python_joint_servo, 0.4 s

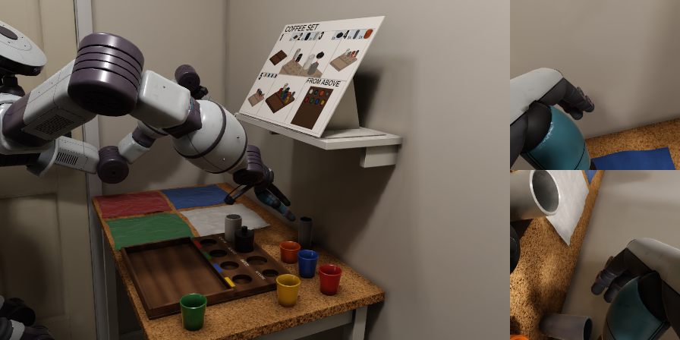R joints 29 115 -23 109 -14 3 61, 699 -611 129, 59 -40 -70, 57 82 0, 72, tips 21 12 153, 30 104 154, 6 104 154. L joints 96 -10 -27 87 3 -114 30, 840 -113 263, 0 0 -100, -100 0 0, 119, tips 21 13 152, 30 -130 154, 6 -130 154. Torso joints 337. Base. Camera -231 -1388 570, 69 68 -26, 71 -71 4
right.servo_j([0.509, 2.009, -0.404, 1.896, -0.242, 0.056, 1.069])
right.gripper.move(0.072)
right.move_thumb(0.021, 0.012, 0.153)
right.move_index(0.030, 0.104, 0.154)
right.move_middle(0.006, 0.104, 0.154)
left.servo_j([1.669, -0.172, -0.467, 1.517, 0.058, -1.983, 0.516])
left.gripper.move(0.119)
left.move_thumb(0.021, 0.013, 0.152)
left.move_index(0.030, -0.130, 0.154)
left.move_middle(0.006, -0.130, 0.154)
torso.move(0.337)
base.move(0.000, 0.000, 0.000)

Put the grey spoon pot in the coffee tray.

right.servo_j([0.498, 1.919, -0.362, 1.854, -0.302, 0.094, 0.994])
